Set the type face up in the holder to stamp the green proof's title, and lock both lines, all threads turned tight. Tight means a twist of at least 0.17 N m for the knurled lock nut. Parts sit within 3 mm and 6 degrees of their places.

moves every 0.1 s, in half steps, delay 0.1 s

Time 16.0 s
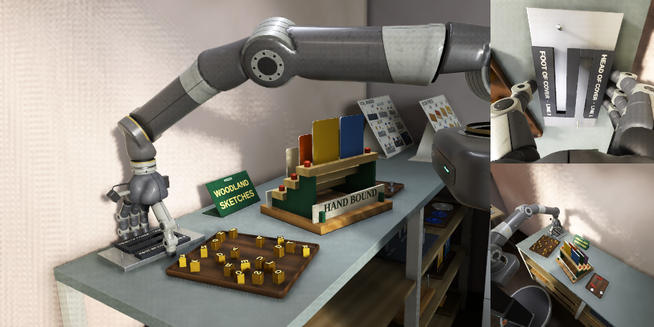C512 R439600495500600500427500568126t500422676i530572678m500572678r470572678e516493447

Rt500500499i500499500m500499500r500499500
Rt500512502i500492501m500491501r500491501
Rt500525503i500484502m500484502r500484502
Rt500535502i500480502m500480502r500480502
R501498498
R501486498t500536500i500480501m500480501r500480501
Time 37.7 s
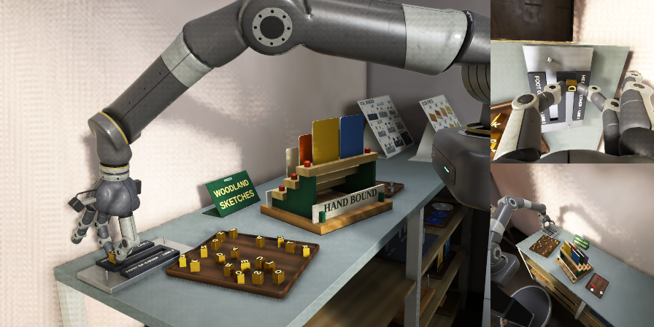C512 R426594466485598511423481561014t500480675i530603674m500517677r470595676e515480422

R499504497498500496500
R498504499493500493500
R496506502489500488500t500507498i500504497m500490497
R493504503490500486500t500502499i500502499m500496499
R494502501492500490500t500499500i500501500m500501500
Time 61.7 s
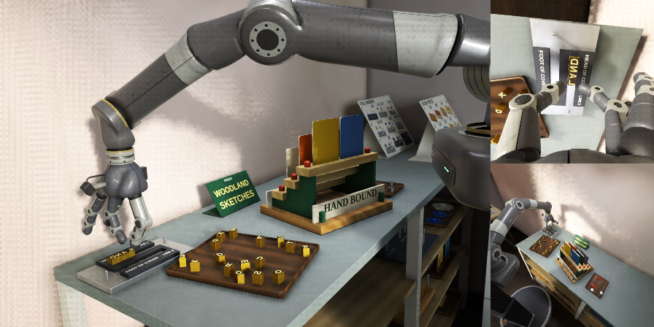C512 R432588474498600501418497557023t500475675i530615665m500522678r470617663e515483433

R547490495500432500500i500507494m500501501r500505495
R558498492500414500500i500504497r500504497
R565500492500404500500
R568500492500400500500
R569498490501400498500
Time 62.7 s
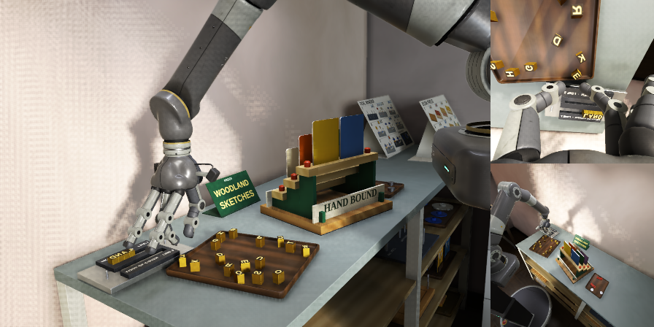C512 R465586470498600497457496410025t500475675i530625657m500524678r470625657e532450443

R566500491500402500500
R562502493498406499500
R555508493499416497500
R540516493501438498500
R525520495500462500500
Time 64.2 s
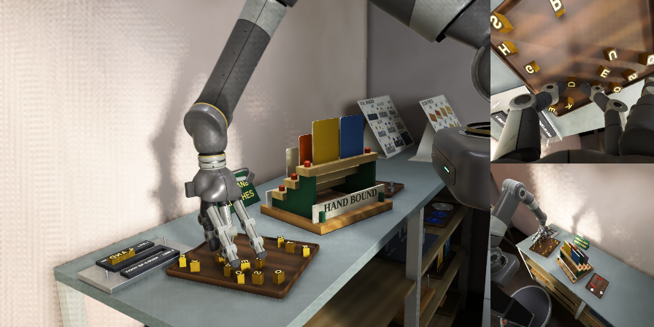C512 R484595466502600497552496415025t500475675i530625657m500524678r470625657e540446455

R500518500t500504501m500494500
R500510500m500494499
R500504500t500505500m500494500
Rt500502499m500498499
Rt500505498i500497502m500493497r500498501
Rt500508497i500493506m500487495r500494505
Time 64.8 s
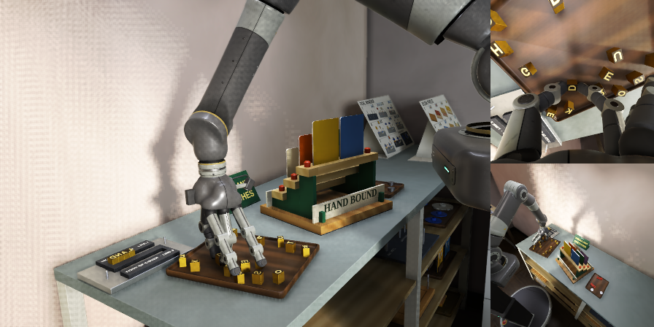C512 R484597466502600497552496415016t500479676i530625657m500518679r470625657e538448455

R500498500t500510496i500493506m500485494r500493506
R500484500i500492506r500492506
R500468500i500492506r500492506
R499452502500504500500i500492506r500492506e517470482
R493446503500514500500i500492505r500492505e516472479
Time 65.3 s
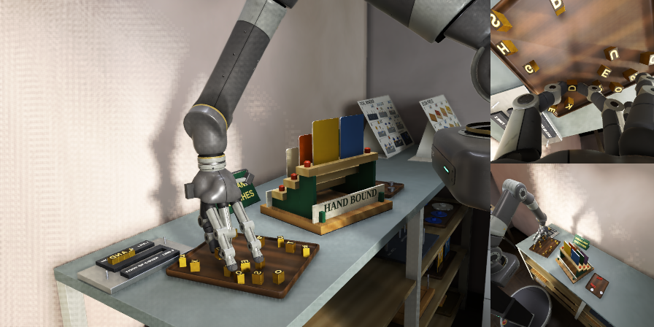C512 R484593466502600497552496415014t500480676i530613666m500517678r470614665e540446455

R476460503498536499500i500492505r500492505
R463482509497560498500i500492505r500492505
R448494514497582498500i500492505r500492505
R441500516496596499500i500492504r500492504
R438500514494602501500
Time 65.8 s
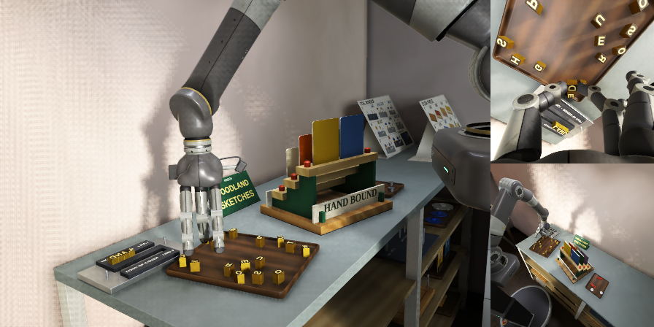C512 R474585469500600494500494400014t500480676i530602673m500517678r470602673e539444450

R440500515494602501500
R439500517496602502500i500497501r500496502
R440500515497602505500e469526463
R438500514498602506500
R438500514498602506500
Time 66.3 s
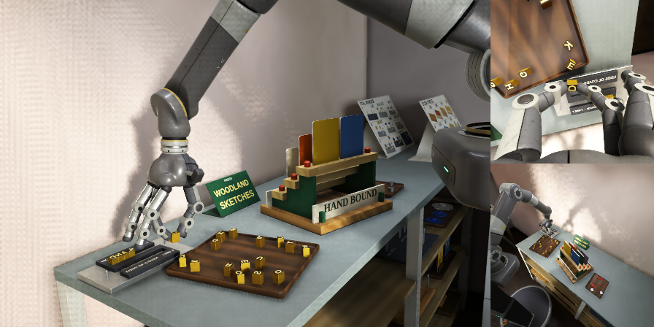C512 R457586473491599493417489446014t500480676i530595676m500517678r470595676e531452444

R439500513501600506500
R441500514501598506500
R442500512503594507500
R445504511503588507500
R457510507502570504500
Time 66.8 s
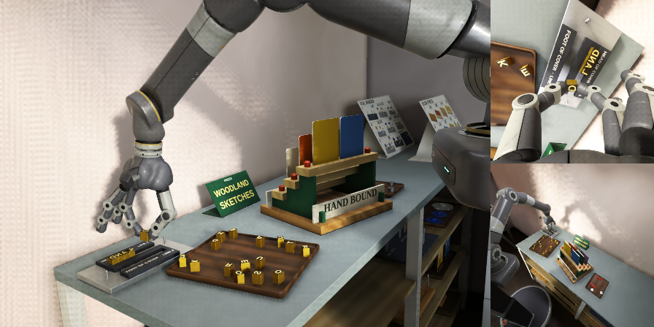C512 R440586477486599505408485535014t500480676i530595676m500517678r470594677e522464430

R472514506502546504500
R488514504502522504500
R498512503502506501500
R499508502
R500504500
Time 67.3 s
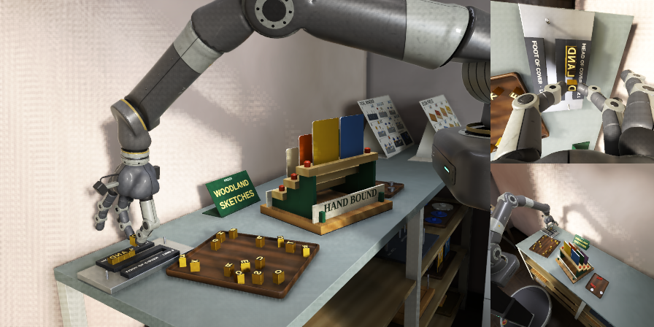C512 R435589478487599511422483561014t500480676i530595676m500517678r470594677e518473425

hold
hold
R500500500
hold
hold
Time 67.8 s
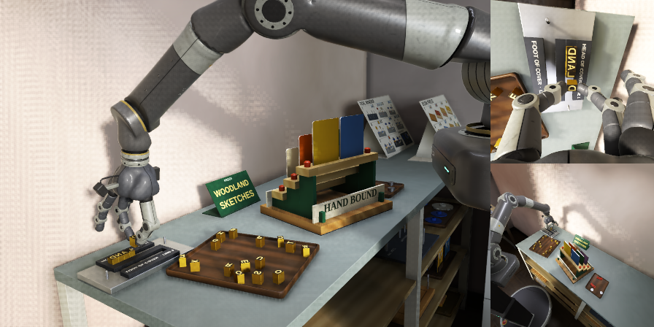C512 R434589478486598511422483560014t500480676i530595676m500517678r470594677e517474425

R503504502501502503500
R506510502502502504500
R503514499502500504500
R501516498
R500514500
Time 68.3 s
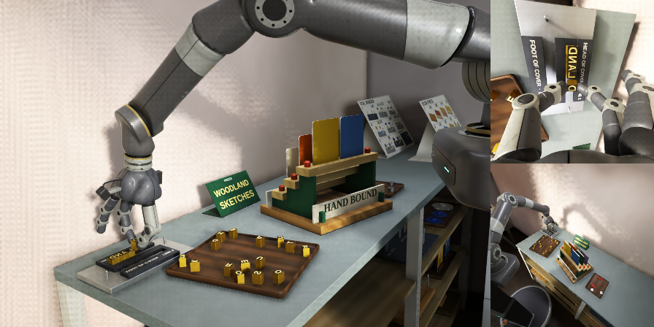C512 R435592478484598512423480561014t500480676i530595676m500517678r470594677e518473424

R498510499
R499506497498500499500
R501504496498500496500
R498504499494500491500
R494504501490500489500t500507498m500488496
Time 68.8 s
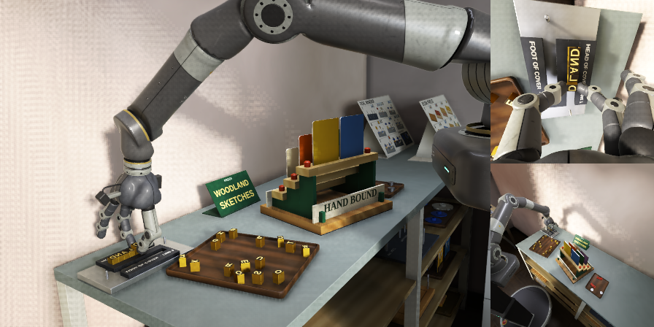C512 R435594478486598511423483561014t500480675i530595676m500517678r470594677e517475425

R493504503489500488500t500503499m500495498
R494504501490500489500t500499500m500501500
Rt500498500m500502500
Rt500497500m500502500
R500500500500500500500
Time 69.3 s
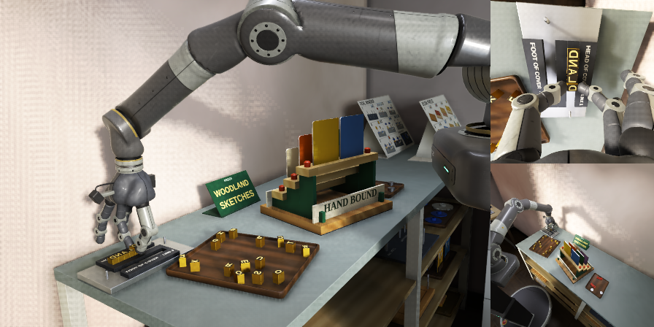C512 R434595478495600504422494562018t500479675i530595676m500520678r470594677e515483431

hold
Rt500498500
Rt500497500m500502499
R500488500t500496500
R501472498m500501500
R511462495500496500500t500499500i500512494m500501500r500513493
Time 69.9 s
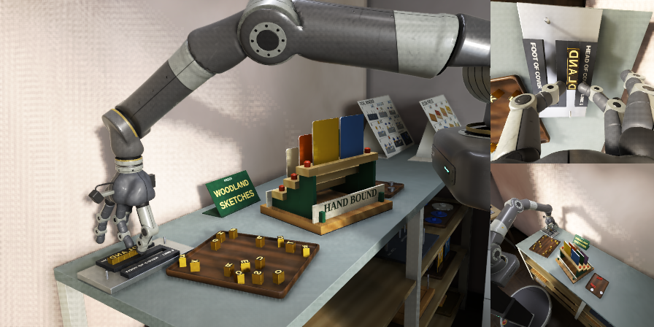C512 R434594478495600504422494562023t500475675i530595676m500522677r470594677e515483431

R523462491500488500500i500520489r500519490e510456481
R548474479498474499500i500520488m500501500r500523486
R577490467499458497500i500516489
R600496458501446498500i500511491r500511491
R610498453501442498500i500508494r500506495
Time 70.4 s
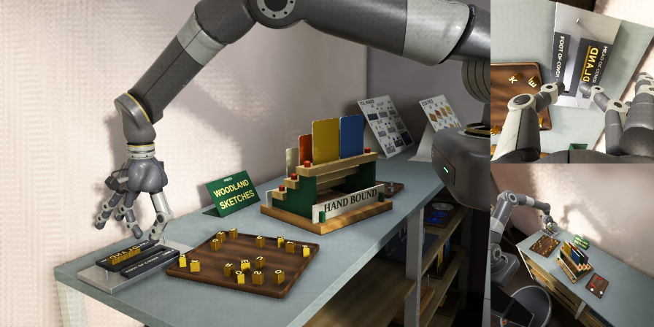C512 R444587473495600502411494545025t500474675i530616664m500523678r470617664e520467426

R616498452499440497500r500505496
R618500451498438496500r500503497
R618500451501436496500i500501499
R619500449501436496500r500503497
R619500449501438496500r500505496e553444511
